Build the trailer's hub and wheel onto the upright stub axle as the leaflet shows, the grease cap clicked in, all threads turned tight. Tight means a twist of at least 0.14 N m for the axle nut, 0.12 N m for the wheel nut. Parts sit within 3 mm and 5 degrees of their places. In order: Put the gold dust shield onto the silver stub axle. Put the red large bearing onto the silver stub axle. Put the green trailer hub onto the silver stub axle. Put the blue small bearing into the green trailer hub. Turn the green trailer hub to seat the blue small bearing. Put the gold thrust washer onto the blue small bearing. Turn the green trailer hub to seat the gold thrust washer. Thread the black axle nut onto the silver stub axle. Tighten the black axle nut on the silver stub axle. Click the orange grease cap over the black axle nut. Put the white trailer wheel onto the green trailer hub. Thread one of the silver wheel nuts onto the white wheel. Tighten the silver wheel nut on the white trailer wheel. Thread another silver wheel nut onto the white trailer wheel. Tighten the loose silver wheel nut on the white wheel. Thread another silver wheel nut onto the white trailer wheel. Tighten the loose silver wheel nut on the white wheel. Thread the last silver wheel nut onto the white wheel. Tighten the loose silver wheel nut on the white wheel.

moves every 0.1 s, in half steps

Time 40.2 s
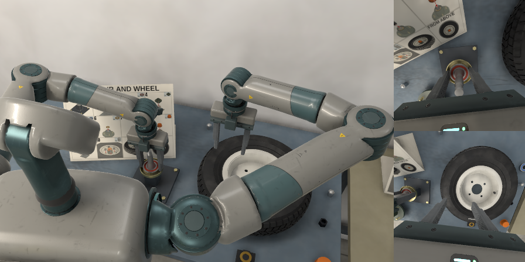C546 R524715434500600500596500471078e591641382 L457751444500600500597500475061e375662450

hold
hold
hold
R485496496 L496492498
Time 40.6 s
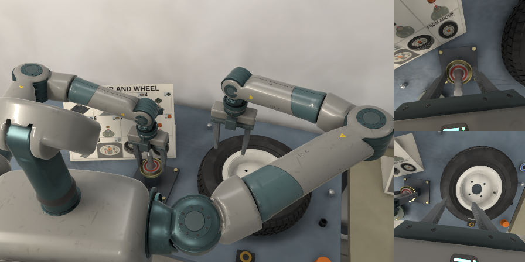C546 R524715434500600500596500471078e591641382 L457751444500600500597500475080e375662450

R465496494 L497472500e501476502
R433496488 L498452507500490500497
R400498483 L500434523502476499500
R373504477e433476595 L496426545500456500493
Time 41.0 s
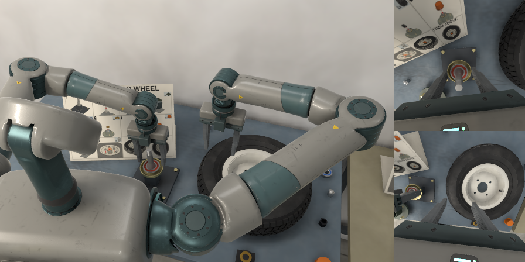C546 R516715433500600500596500471078e587639388 L457746445500600500598500480077e375657450

R358510477e420476607 L490420573500440500500
R355514476e404476612 L477418590500428500496
R355516476e394484612 L460420597500422500500
R355518473e384488609 L443422595500420500496
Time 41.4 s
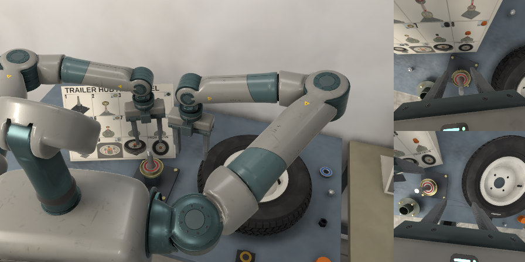C546 R491717430501600500596499471078e573635406 L453731461499600500597501522065e372650450

R354518475e381494604 L429424588500420500500
R354520475e370502600 L415428581502422499496
R354524475e362506593 L404432572502422499500
R356526475e358510584 L395436563502422499496
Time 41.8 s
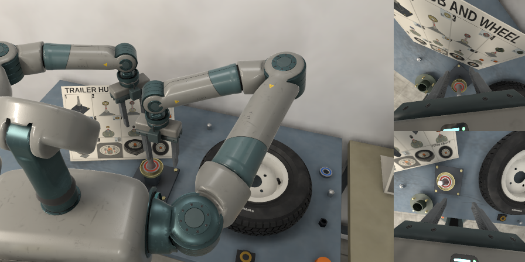C546 R467721426501600500596499471078e551633423 L440720474500600500578500562057e361643448

R356528475e356514575 L386438555501420502500
R358530474e352520566 L382442546501420502496
R359532475e352522556 L379444538500422500500
R361538474 L376448531500422500496
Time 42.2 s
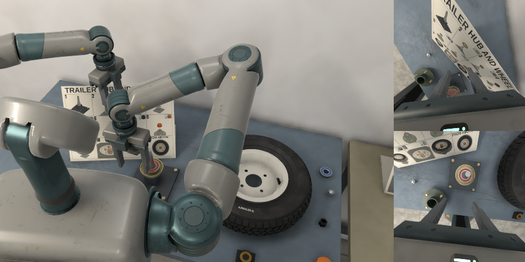C546 R444726423501600500596499471078e527635435 L421711482500600500543500590049e347637444

R360542477 L374450525500422500500
R363548477 L373454520501420502496
R368554477 L372456516501420502500
R384560479 L370458510498420501496
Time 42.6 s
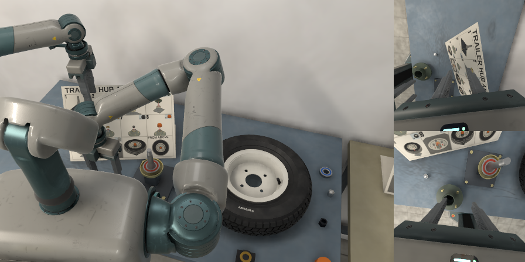C546 R422735419501600500596499471078e502642440 L400704486500600500499500600041e332634437

R411566484e403552507 L369460505498422501500e421482451
R444566489 L368464501498422501496
R474566495 L373466497501424502500
R491552494 L385474493501430502500
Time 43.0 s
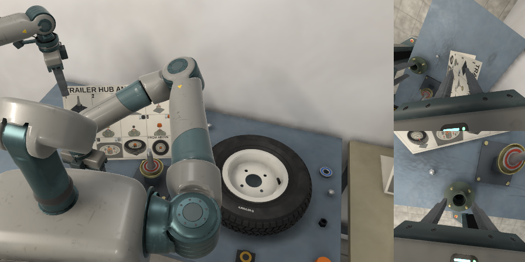C546 R412746418501600500596499471078e488650441 L378698487500600500456500590037e318631429

R500532497 L408480494501444502500
L437490492498462501500
L466494495
hold
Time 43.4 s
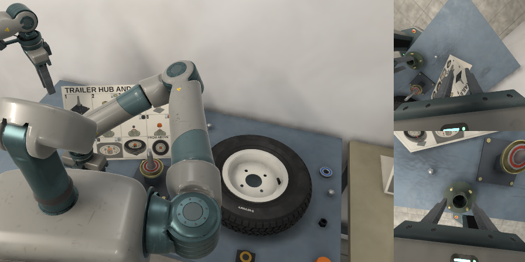C546 R412748418500600500596500471078e488653441 L368697486500600499438501579037e311631423

hold
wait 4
R503498498
L505498496
R506498498500502500500
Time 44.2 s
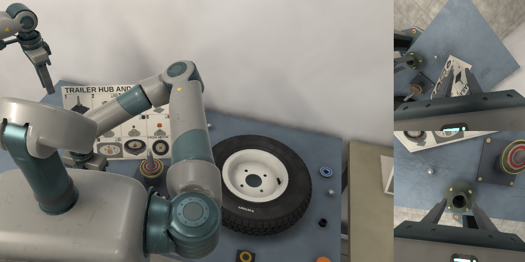C546 R412748418500600500596500471078e488653441 L367697486500600499438501579037e311631423

hold
hold
hold
hold
R499516496500498500500
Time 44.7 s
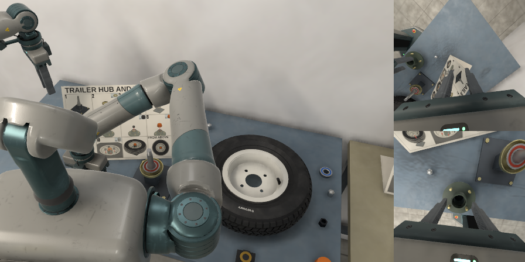C546 R412748418500600500595500470078e488653441 L368697486500600499438501579037e311631423

R498534497500496500500
R499556496
R499564496
R500560497
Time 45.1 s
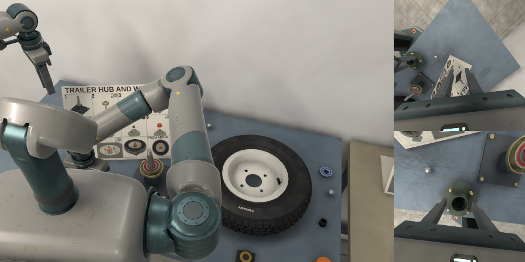C546 R412756417500600500596500472078e487658441 L368697486500600499438501579037e311631423

R500550497
R502530499 L502496496
hold
hold
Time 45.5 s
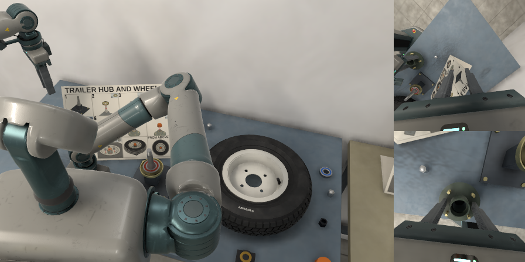C546 R412762417500600500596500472078e486663441 L368697486500600499438501579037e311631423

hold
R500498497500500500460
R500498497500500500460
R500498497500500500460
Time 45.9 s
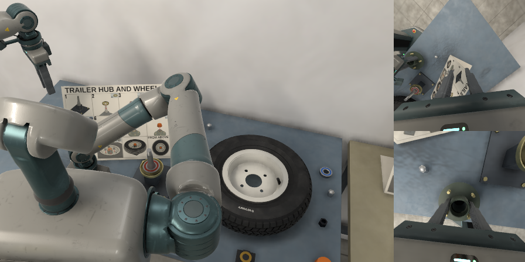C546 R412763417500600500596500472058e486663441 L368696486500600499438501579037e311631423

R500498497501500502490
R500496497501500502490
R500488497500500500490
R500476497
R502460499
R502444499
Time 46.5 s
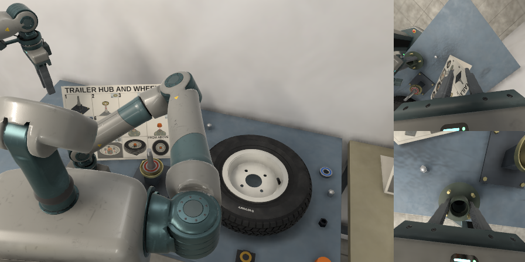C546 R412760417501600500596499472058e486662441 L368697486500600499438501579037e311631423

R504434499
R507424500
R510424503e517446500
R512428506e519446498
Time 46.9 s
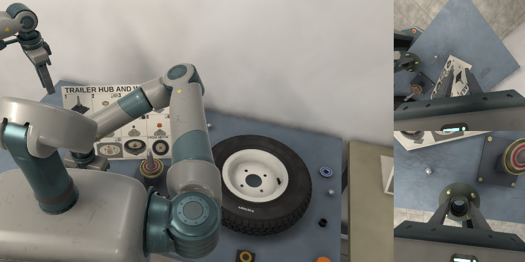C546 R413750418501600500596499472058e488655441 L368696486500600499438501579037e311631423

R515436506 Le504498502
R516438508
R519438508
R520438507
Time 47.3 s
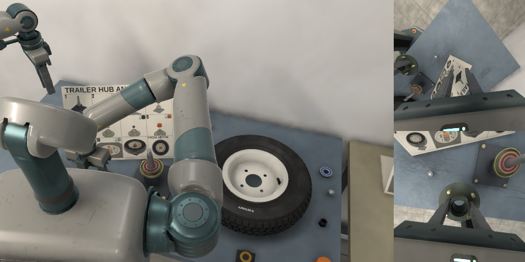C546 R415742419500600500596500472058e492648441 L368697486500600499438501579037e311630423

R523440510
R524440509
R524440512
R527440512
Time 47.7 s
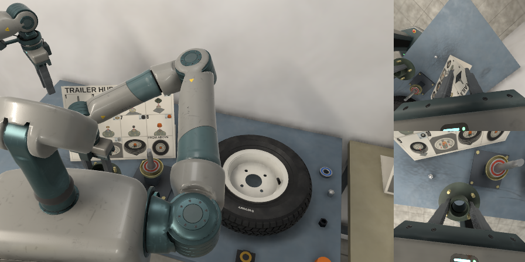C546 R419734422500600500596500472058e497643441 L368697486500600499438501579037e311630423

R530440513
R532440516
R532442516
R533444518
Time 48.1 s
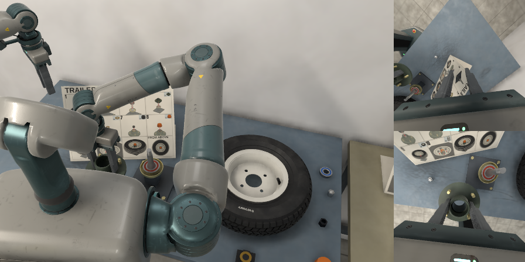C546 R424726424500600500596500472058e503638440 L368697486500600499438501579037e311630423

R536444518
R539444518
R540446520
R542446523e549472486
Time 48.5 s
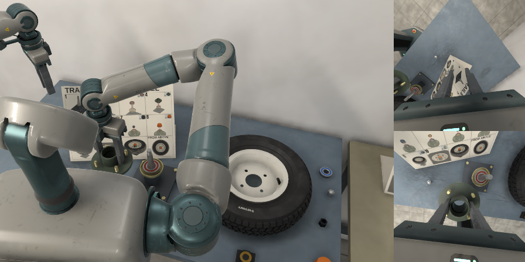C546 R429719428500600500596500472058e511634438 L368697486500600499438501579037e311630423

R545448524e554474485
R549450526e555478484
R553450528e557482482
R554452529e558484481
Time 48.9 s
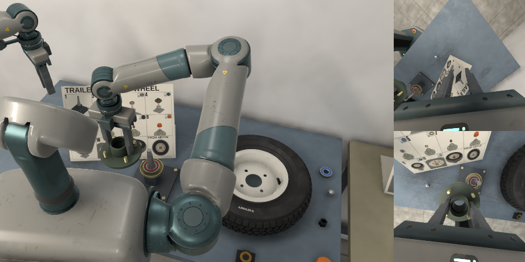C546 R437713433500600500596500472058e519630435 L368697486500600499438501579037e311630423

R560456533501502502500e562488479
R565464534e563492478
R570472537e568498477
R574480539e565502476
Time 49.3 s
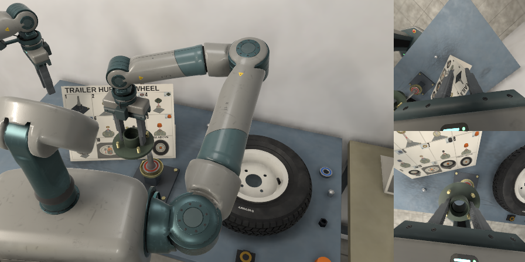C546 R448709439500600500596500471058e530629432 L368697486500600499438501579037e311630423

R569492538e560512480
R558502531e546516485
R539510518e527518492
R520512507e512516499
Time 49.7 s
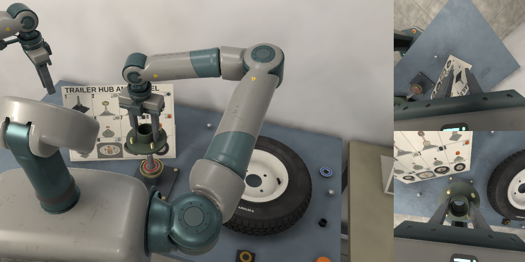C546 R456711444500600500596500471058e539631429 L368697486500600499438501579037e310630423

R507506500e501510502
Re498504501
hold
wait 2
R502500496
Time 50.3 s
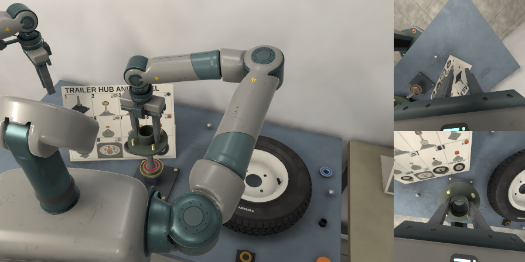C546 R457713444500600500596500471058e540633429 L368697486500600499438501579037e310630423

R502512496
R502528496
R502536496e492528509
R500540497e494532509
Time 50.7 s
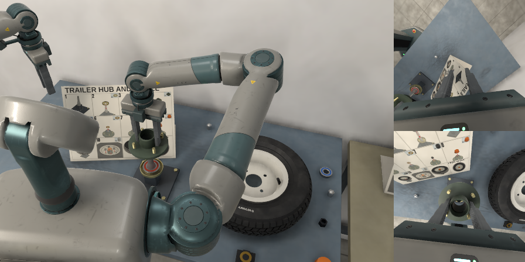C546 R457718445500600500596500471058e540636430 L368697486500600499438501579037e310630423

R501542494e492530509
R502542496e493528508
R501542494500500500500e493530508
R502540496e493532508
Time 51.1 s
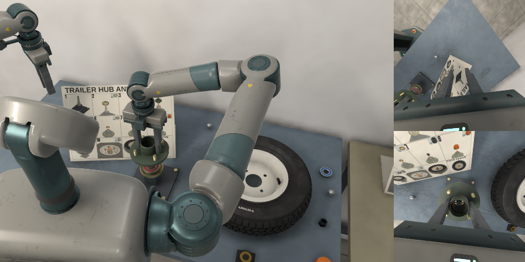C546 R457728445500600500596500471058e539641431 L368697486500600499438501579037e310630423

R502540496e495530506
R502536496e496526505
R500530497e494524505
R501522494e494524505
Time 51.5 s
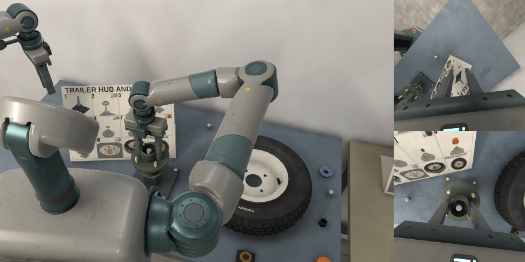C546 R457735444500600500596500471058e538647433 L368697486500600499438501579037e310630423

R500516497e495518504
R502514496e497514502
R502514496e492514503
Re494508502
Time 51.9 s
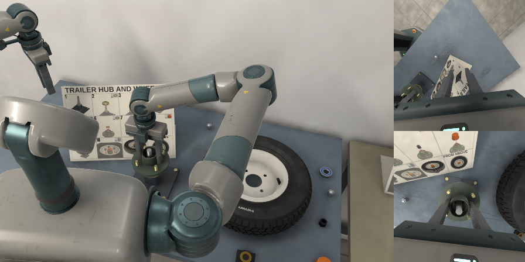C546 R457741444500600500596500471058e538650433 L368697486500600499438501579037e310630423

hold
hold
hold
R502504496500500500518
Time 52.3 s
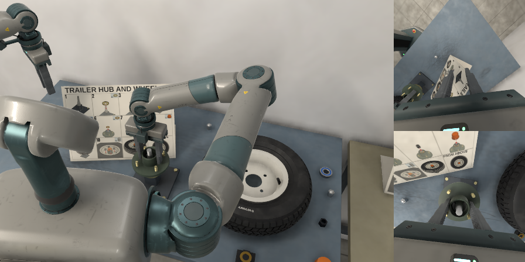C546 R457741444500600500596500471058e538650433 L368697486500600499438501579037e310630423

hold
hold
hold
R502498499
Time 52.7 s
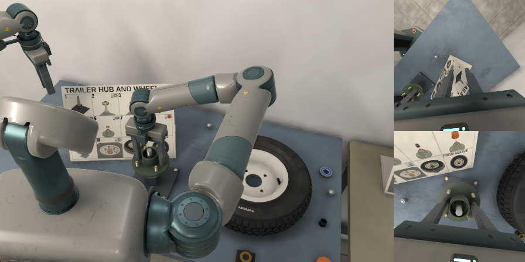C546 R457742444500600500596500471076e538651433 L368697486500600499438501579037e311630423

R502478499
R502454499
R506428498e508454491
R513412498500502500500e512442486
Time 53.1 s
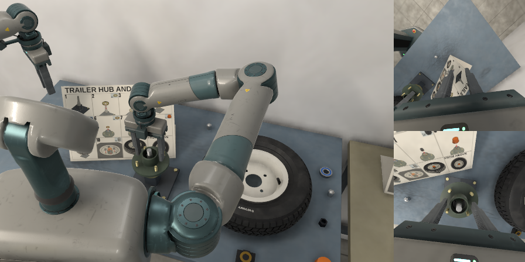C546 R457734444500600500596500471076e538647433 L368697486500600499438501579037e311630423

R532406499500504500500
R554412499500506500500
R587426503500506500500
R614440505500508500500
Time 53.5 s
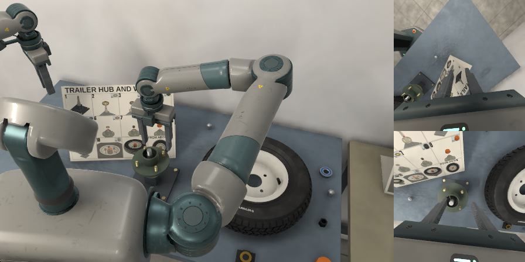C546 R464722445500600501595500468076e546638427 L367697486500600499438501579037e311631423

R632458506500508500500e612486426
R642470506500510500497e610494420
R645482507500510500497e607504415
R645490507499510498500e601512415
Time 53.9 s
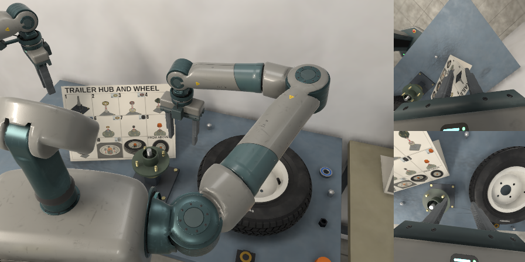C546 R489716446499600501593501463073e564637414 L368696486500600499438501579037e311630423

R645498507499508498500e593516413
R645502507499508498500
R645508507499508498500
R645510507500510497500
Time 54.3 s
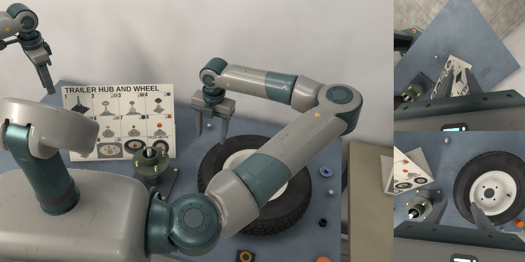C546 R512717448499600500591500459073e580640400 L368696486500600499438501579037e311631423

R644514505502510499500
R644516505502510499500e556524418
R644520505500508500500
R643520508500508497500
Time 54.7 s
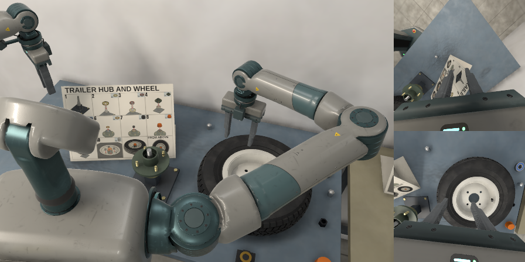C546 R536720449499600500589501454073e590644385 L368696486500600499438501579037e311630423

R642524506500508497500
R640526507500510497497
R640528507502510499500
R640530507502510499500e519520458
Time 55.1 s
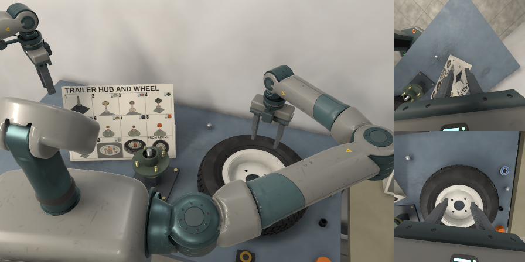C546 R559724451499600500586501450070e595649375 L368696486500600499438501579037e311630423

R639534506502508499500e515516464
R639536506500508497500e509514478
R638538507500508497500e506516485
R636540508500510497500e502514496
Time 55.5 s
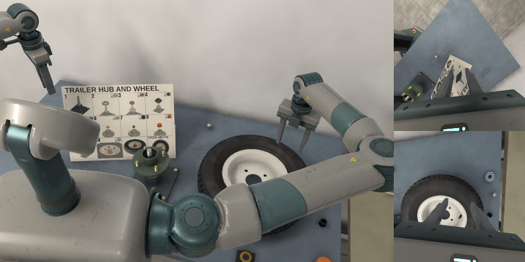C546 R579730452499600500584500446070e598652369 L368696486500600499438501579037e311631423

R635544507502510499500
R635548507502510499500
R632554506502508499500
R628558507500508497500
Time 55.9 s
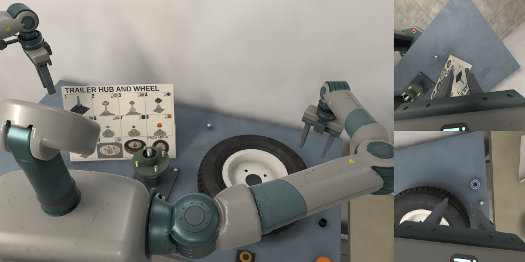C546 R601738453499600500581501442070e598655369 L368696486500600499438501579037e311631423

R622570506500508497500
R610578507500508497497
R584582505502508496500
R554580505502506496500
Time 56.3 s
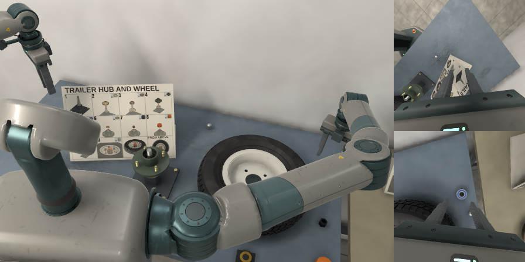C546 R620750454499600499579500438067e595661376 L368696486500600499438501579037e311631423

R524574502
R508562501502502499500
R500542500
hold
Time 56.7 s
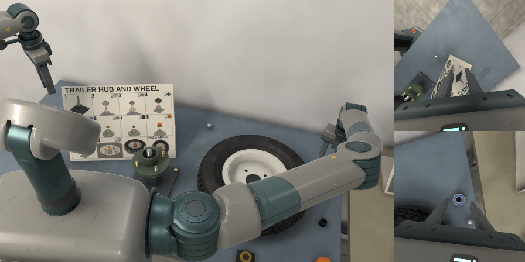C546 R624762454500600500577500437067e594666379 L368696486500600499438501579037e311631423

hold
hold
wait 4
R494496499
hold
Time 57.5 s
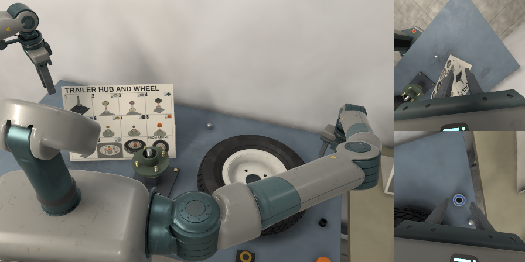C546 R624763455500600500577500437067e593666379 L368696486500600499438501579037e311631423

hold
hold
hold
R499508498
R499520498
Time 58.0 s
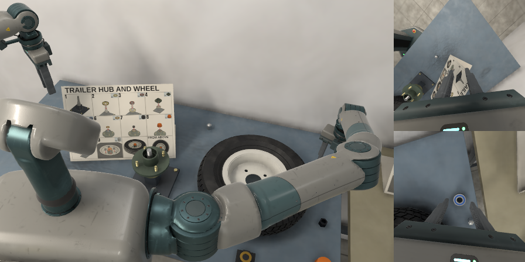C546 R623763455500600500577500437067e593667380 L368696486500600499438501579037e311631423

R500534500
R499540498
R499536498e487518522
R499530498
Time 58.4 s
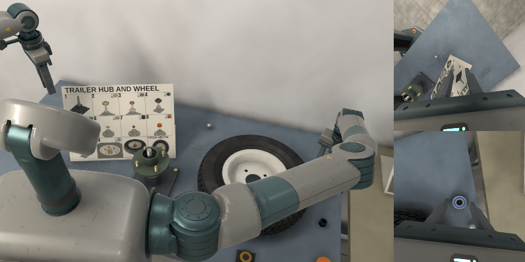C546 R624769455500600500577500437067e592670382 L368696486500600499438501579037e311631423

R497516500
hold
hold
hold
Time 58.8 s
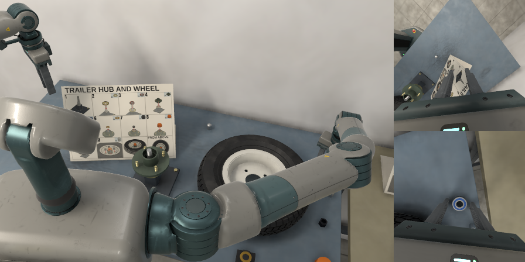C546 R623772455500600500577500437067e591671383 L368696486500600499438501579037e311631423

R498498497500500500460
R498496497500500500460
R498496497500500500460
R499496498500500500490
R499494498502500499490
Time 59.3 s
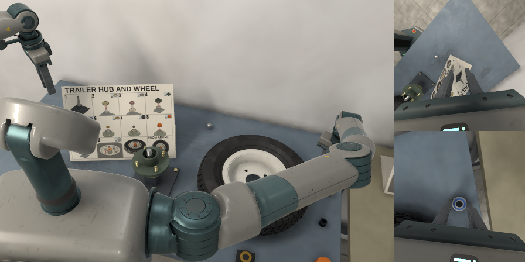C546 R623772455500600500577500437046e591671383 L368696486500600499438501579037e311631423

R499476498502500499490
R496454498
R486418498
R472390496
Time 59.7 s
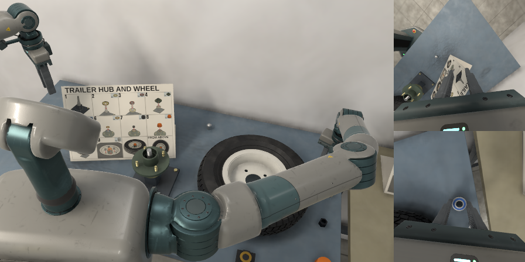C546 R623766455500600501577500437046e593667380 L368696486500600499438501579037e311631423

R452374493
R432374493498500501500
R414384492
R398394491e510458473
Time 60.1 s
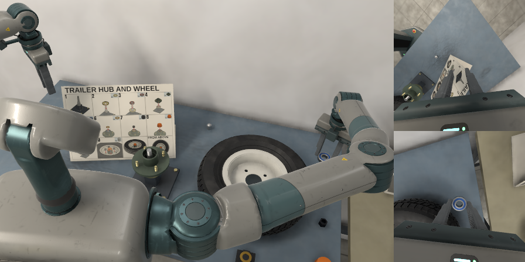C546 R616749455500600501577500437046e597659372 L368696486500600499438501579037e311631423

R386406491e506458478
R377416489e503466488
R370426487
R368432487
